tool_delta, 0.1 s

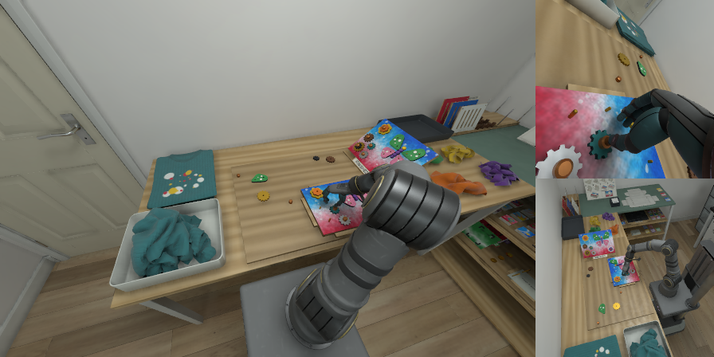R 245 558 408, 0 100 0, -84 0 54, 22, tips 12 22 105, 18 57 105, 4 57 105. Base. Camera 623, 0 72 69, 100 0 0

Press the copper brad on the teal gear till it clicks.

R500501506t500500500i500500500m500500500 B500500500
